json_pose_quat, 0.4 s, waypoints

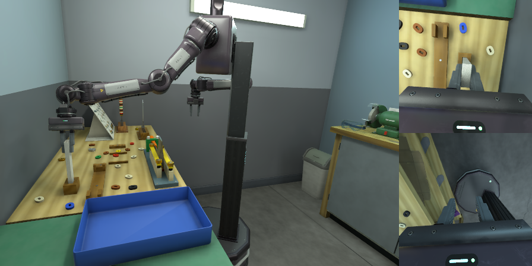R 208 -238 971, 0 0 -100, -93 -37 0, 40. L 485 608 951, -15 26 -95, 85 53 1, 14. Base. Camera -166 1282 1252, 21 -94 -26, -97 -23 5
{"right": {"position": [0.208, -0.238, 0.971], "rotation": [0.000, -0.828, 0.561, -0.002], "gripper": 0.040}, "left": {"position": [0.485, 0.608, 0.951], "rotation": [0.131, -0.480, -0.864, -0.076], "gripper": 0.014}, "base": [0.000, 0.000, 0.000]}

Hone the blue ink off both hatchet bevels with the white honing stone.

{"right": {"rotation": [0.002, -0.826, 0.564, -0.002]}, "left": {"position": [0.486, 0.607, 0.925], "rotation": [0.134, -0.473, -0.868, -0.073], "gripper": 0.036}, "base": [0.000, -0.001, 0.001]}
